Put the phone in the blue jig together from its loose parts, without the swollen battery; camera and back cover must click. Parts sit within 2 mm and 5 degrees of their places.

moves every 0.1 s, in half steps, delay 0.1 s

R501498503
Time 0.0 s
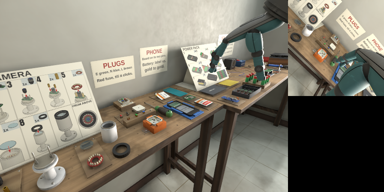C523 R545518330500600500440500580081t513490603i518589604m503590605e639491307

B501503500
B505509500
B510519500
B515529500
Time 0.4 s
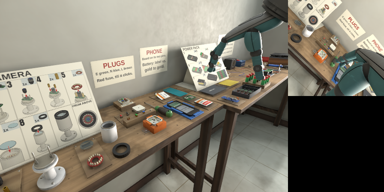C523 R543518329500600500440500580081t513490603i518589604m503590605e637491307

B519538500
B523546501
B527553501
B530558500
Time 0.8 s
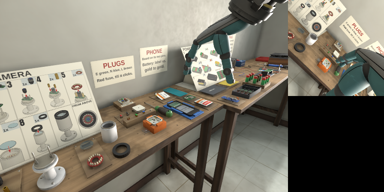C523 R525518326500600500440500580081t513490603i518589604m503590605e622491304

B532562500
B533565500
B533566501
B533565500
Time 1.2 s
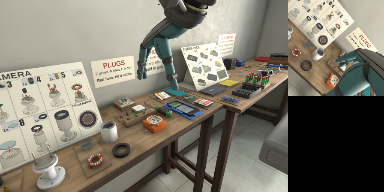C523 R497518321500600500440500580081t513490603i518589604m503590605e595491300

B532562500
B530558500
B527553501
B524547501
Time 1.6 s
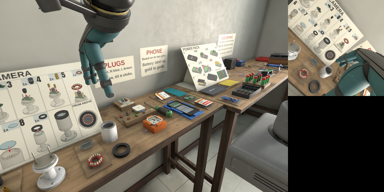C523 R470518317500600500440500580081t513490603i518589604m503590605e567491295

B520539500
B515530500
B510520500
B505510500
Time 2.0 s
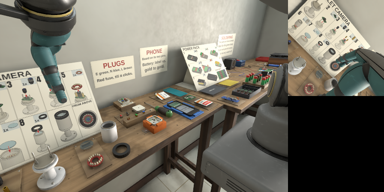C523 R454518314500600500440500580081t513490603i518589604m503590605e549491292

hold
hold
hold
hold
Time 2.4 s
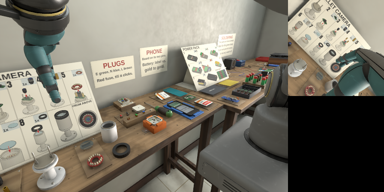C523 R453518313500600500440500580081t513490603i518589604m503590605e547491291

hold
hold
R511506522500506500500t500501500i500499500m500499500
R523516542500514500500t500505501i500497501m500498500
R536526567500524500500t500519504i500488503m500493501
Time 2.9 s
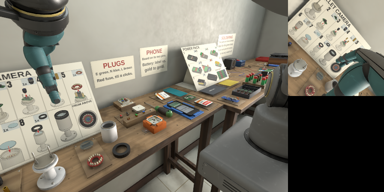C523 R453519314500600500440500580081t513490603i518589604m503589605e547491291

R546534584500530500500t500501500i500499500m500498500
R552540601500534500500t500496499
R559542609500538500500i500505499e516486500
R560544612500538500500e511486506
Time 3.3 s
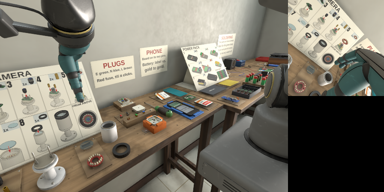C523 R460524327500600500454500589077t513496605i518584605m503586606e550490289

R560544612500540500500e502490508
R560546612500538500500e491504504
R560544612502540501500e483508507
R560544612502540501500e476510510
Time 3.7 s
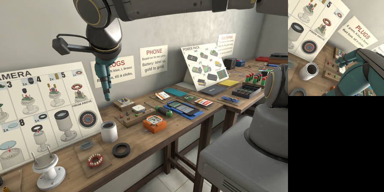C523 R470532346500600500477500597081t513492604i518587605m503587605e551489290

R558544611500540500500e469512515
R560546612500538500500e464514521
R560546612500538500500
R560544612500538500500
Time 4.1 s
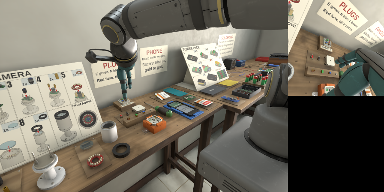C523 R481540366499600500501500600081t513492604i518586605m503587605e546490292

R560544612500538500500
R560544612500540500500
R560546612502540501500
R558544611502538501500
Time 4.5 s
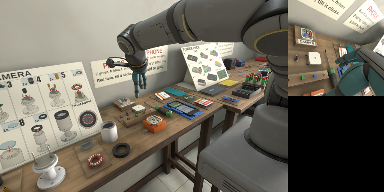C523 R491548385499600500524500597081t513492604i518586605m503587605e538493299

R560546612502538501500
R561544610500538500500
R561546610500540500500
R561544610500538500500
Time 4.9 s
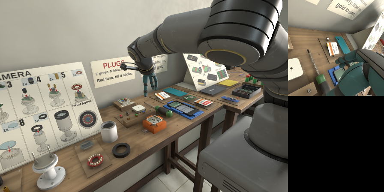C523 R501557405499600500547500589081t513492604i518586605m503587605e529498312

R560544612502538501500
R559544609502538501500
R558542604502536501500
R552538594499532502500
